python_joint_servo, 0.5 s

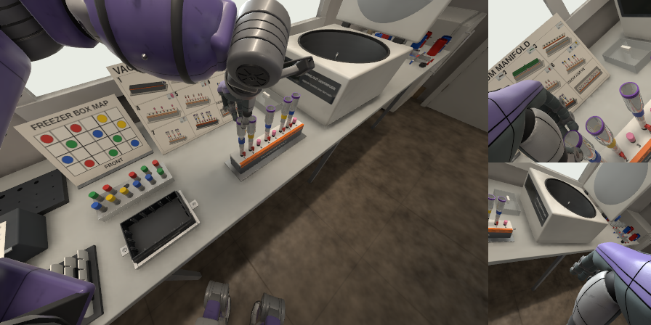R joints 48 76 33 131 89 -109 35, 358 -352 1114, 0 0 -100, 100 0 0, 96, tips 15 -12 123, 21 106 124, 4 106 125, -13 107 122. L joints 136 31 -102 119 68 -99 122, 496 91 971, 1 -1 -100, -81 -58 0, 19, tips 15 -31 124, 23 -66 125, 6 -65 125, -10 -42 56. Torso joints 376. Base. Head 12 54. Camera 174 15 1245, 57 12 -81, 21 -98 0
right.servo_j([0.846, 1.335, 0.578, 2.290, 1.555, -1.897, 0.612])
right.gripper.move(0.096)
right.move_thumb(0.015, -0.012, 0.123)
right.move_index(0.021, 0.106, 0.124)
right.move_middle(0.004, 0.106, 0.125)
right.move_ring(-0.013, 0.107, 0.122)
left.servo_j([2.379, 0.533, -1.786, 2.071, 1.189, -1.729, 2.127])
left.gripper.move(0.019)
left.move_thumb(0.015, -0.031, 0.124)
left.move_index(0.023, -0.066, 0.125)
left.move_middle(0.006, -0.065, 0.125)
left.move_ring(-0.010, -0.042, 0.056)
torso.move(0.376)
base.move(0.000, 0.000, 0.000)
head.move(0.208, 0.948)

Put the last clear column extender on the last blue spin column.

left.servo_j([2.354, 0.535, -1.801, 2.083, 1.155, -1.719, 2.149])
left.gripper.move(0.005)
left.move_thumb(0.016, -0.042, 0.121)
left.move_index(0.022, -0.060, 0.124)
left.move_middle(0.006, -0.059, 0.123)
left.move_ring(-0.010, -0.042, 0.057)
head.move(0.211, 0.947)
